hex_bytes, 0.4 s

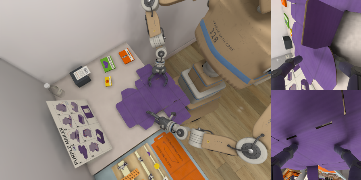R 83 949 373, -7 81 -59, 99 13 6, 82, tips 0 -50 147, 0 49 147. L 28 921 153, -68 56 47, 42 82 -38, 61, tips 0 40 146, 0 -38 146. Base. Camera 971, -7 94 34, 100 7 0

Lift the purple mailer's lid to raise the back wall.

81A7FF8356C28D08C956D80080E7F28008008007BC80085581681B84A87D8007EA80D800800800800800800
